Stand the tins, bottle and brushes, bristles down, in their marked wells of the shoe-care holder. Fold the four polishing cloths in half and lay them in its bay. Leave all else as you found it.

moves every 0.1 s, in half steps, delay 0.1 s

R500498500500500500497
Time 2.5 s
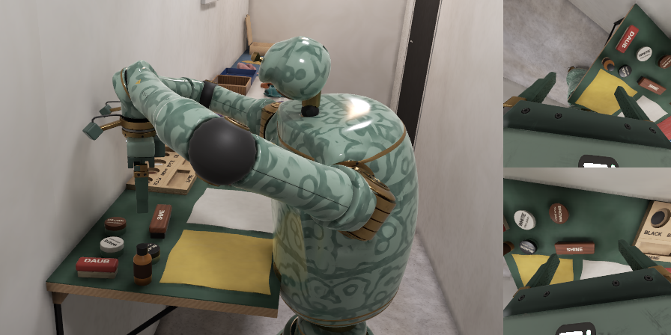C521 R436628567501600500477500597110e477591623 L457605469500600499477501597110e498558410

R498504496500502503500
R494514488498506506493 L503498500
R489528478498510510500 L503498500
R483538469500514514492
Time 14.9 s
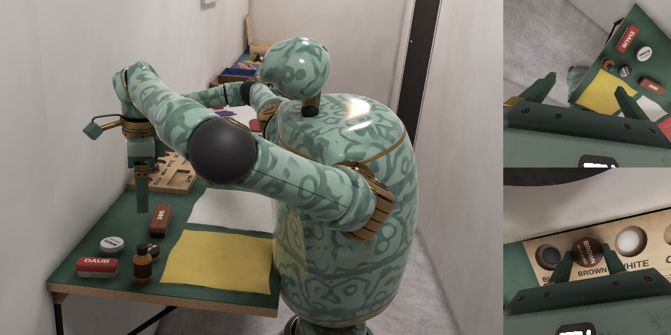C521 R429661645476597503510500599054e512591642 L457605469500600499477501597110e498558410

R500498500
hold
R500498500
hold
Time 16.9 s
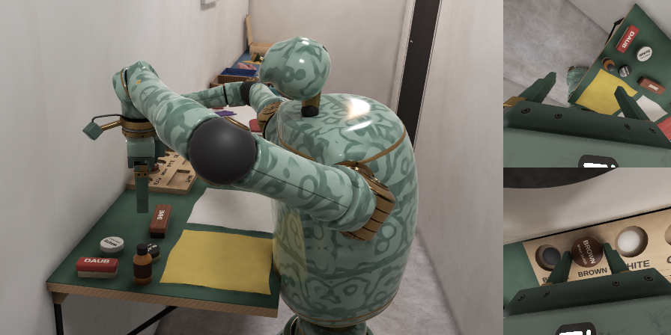C521 R429661645477597502511500599075e513591642 L457605469500600499477501597110e498558410

R500498500
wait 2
R503486500
R503472500
R503458500
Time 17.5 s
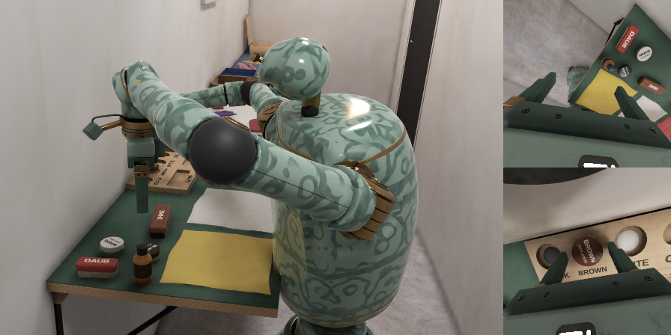C521 R430658645477597502511500599075e513590642 L457605469500600499477501597110e498558410

R503448495
R504444473
R503450446
R503470419502500501500
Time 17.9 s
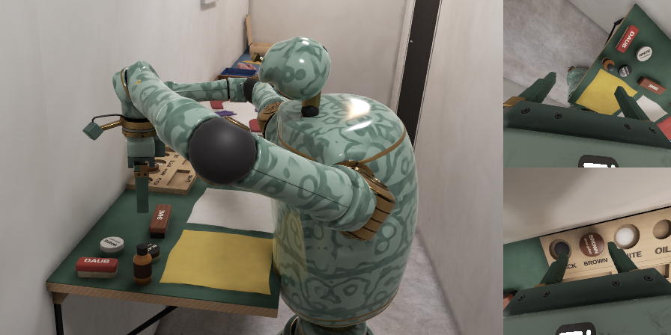C521 R430647639476597502511500599075e515588642 L457605469500600499477501597110e498558410

R501490401500500503500
R500500395
R500502395499500502500
R500500395499500504500
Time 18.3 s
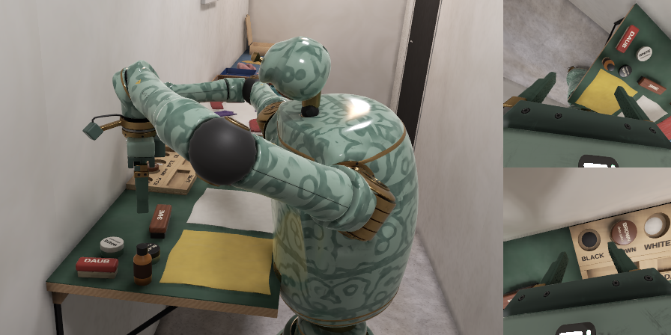C521 R430646618475597503511500599075e511589641 L457605469500600499477501597110e498558410

R501502393
R500502395
R498502394500500503500
R499500392499500504500
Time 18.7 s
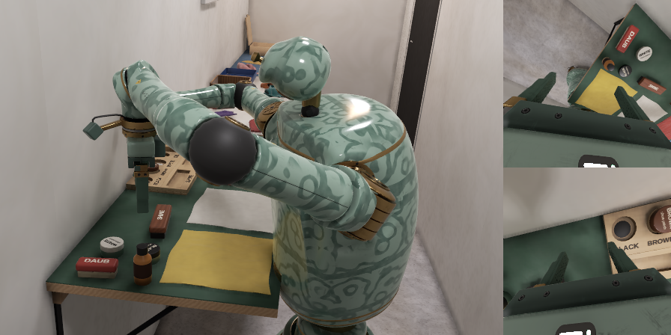C521 R430647595472596504511499599075e501595638 L457605469500600499477501597110e498558410

R501500393e435526471
R501500393499500502500
R500500395500500503500
R500502395499500504500
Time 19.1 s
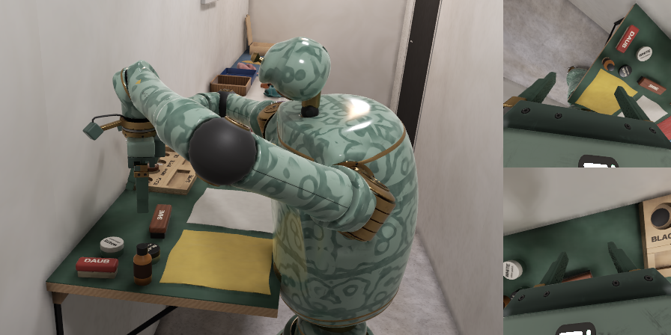C521 R430647573470595504511500599075e486600630 L457605469500600499477501597110e498558410

R501502393
R500502395500500503500
R500502395500500503500
R500502395
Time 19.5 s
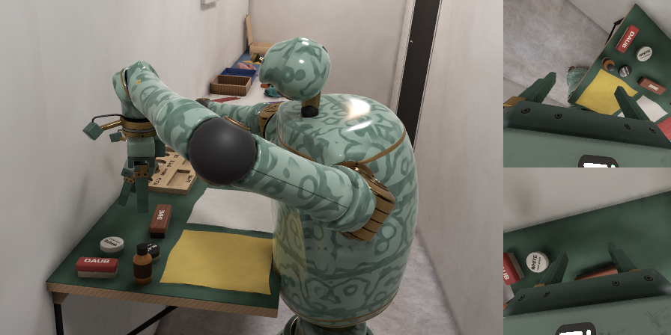C521 R429648550468595504511499599075e470605616 L457605469500600499477501597110e498558410

R500504395498498503500
R499510404
R497518420500500503500
R497524434
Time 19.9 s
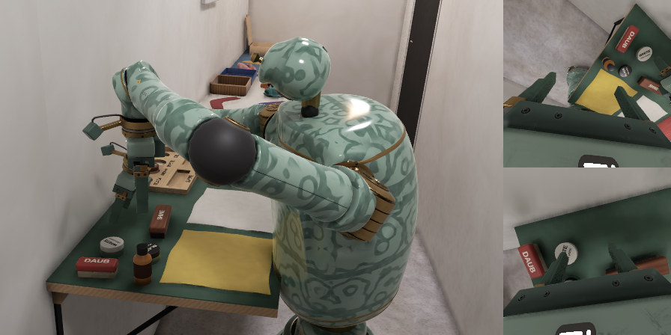C521 R429651530466594504511499599075e459606599 L457605469500600499477501597110e498558410

R497526444
R497522459
R498516472
R500508486
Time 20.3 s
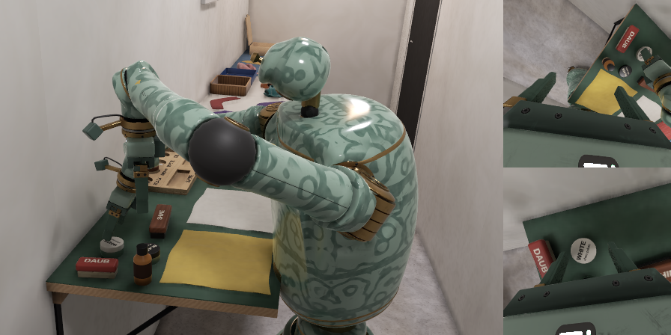C521 R428655521466594504511499599075e456609590 L457605469500600499477501597110e498558410

hold
hold
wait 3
R500500503
hold
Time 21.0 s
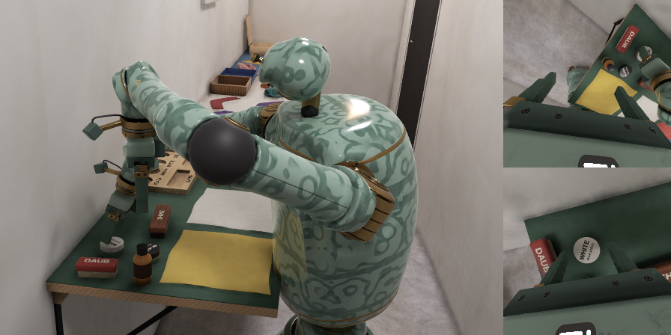C521 R428656520466594504511500599075e456610589 L457605469500600499477501597110e498558410

hold
hold
R501506498
R501514498
R501522498498500499500e506524499
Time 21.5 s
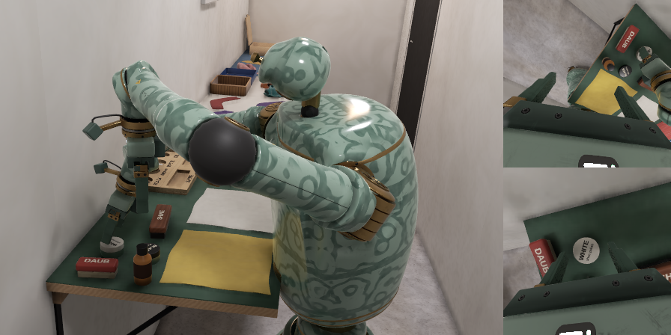C521 R428657520466594504511500599075e456611589 L457605469500600499477501597110e498558410

R501528496
R501526496
R501518498
hold
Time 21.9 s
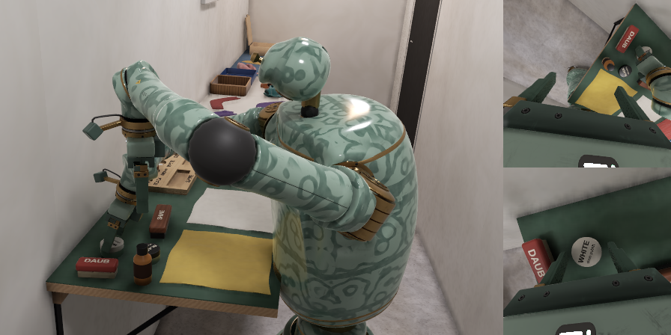C521 R428662520467594504511500599075e457615589 L457605469500600499477501597110e498558410

R500502500
hold
hold
R503498500500500500495
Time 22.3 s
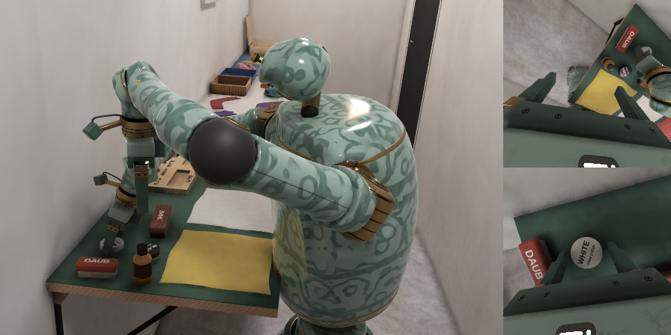C521 R428663520466594503511500599075e457615589 L457605469500600499477501597110e498558410

hold
R502498501500500500495
hold
R500500500500500500495
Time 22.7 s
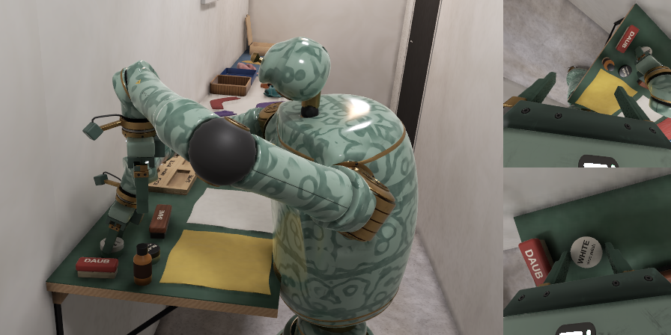C521 R428663520467594504511500599065e457615589 L457605469500600499477501597110e498558410

hold
R500498500499500502495
hold
R502498501500500500495
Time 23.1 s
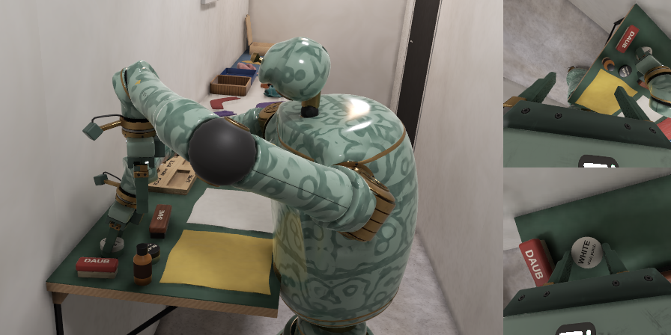C521 R428663520466594503511501599055e457615589 L457605469500600499477501597110e498558410

R503500500
R503500500500500500495
hold
hold
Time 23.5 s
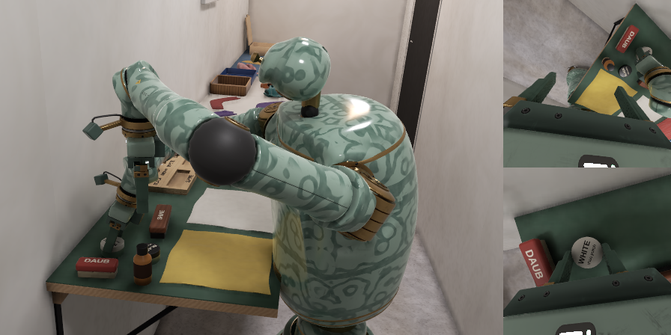C521 R428663520466594503511501599054e457615589 L457605469500600499477501597110e498558410

R500488500
R500472500
R500454500
R503442502503500500500
